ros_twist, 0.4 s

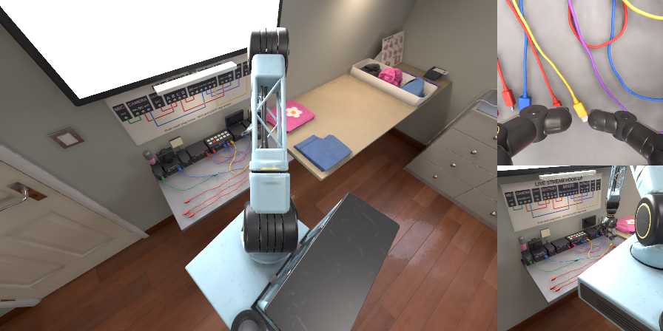R 530 -474 85, 1 0 -100, 94 -35 1, 16, tips 0 -21 158, 30 125 157, 0 18 160, -30 125 157. Base. Camera -9 150 994, 41 -42 -81, -72 -69 0

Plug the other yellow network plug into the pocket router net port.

twist: {linear: {x: -0.020, y: -0.025, z: -0.076}, angular: {x: 0.00, y: 0.01, z: -0.75}}
gripper: {position: 0.038}
thumb: {thumb_x: 0.000, thumb_y: -0.029, thumb_z: 0.002}
index: {index_x: 0.000, index_y: 0.000, index_z: 0.000}
middle: {middle_x: 0.000, middle_y: 0.026, middle_z: 0.000}
ring: {ring_x: 0.000, ring_y: 0.000, ring_z: 0.000}
cmd_vel: {linear: {x: 0.000, y: 0.000}, angular: {z: 0.000}}
